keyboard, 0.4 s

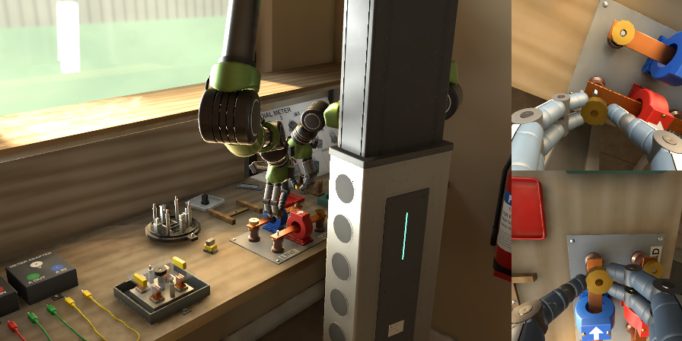R 131 577 1501, 5 100 -2, 75 -5 -66, 19, tips 0 -17 145, 12 18 146, -12 18 146. L 54 577 1300, -3 100 -3, 47 4 88, 20, tips 0 19 145, 12 -18 146, -12 -19 146. Base. Camera 702, 0 33 94, 100 1 0

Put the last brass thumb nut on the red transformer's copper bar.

R> a2 f2 s1 q1 x15 L> f2 s1 x15
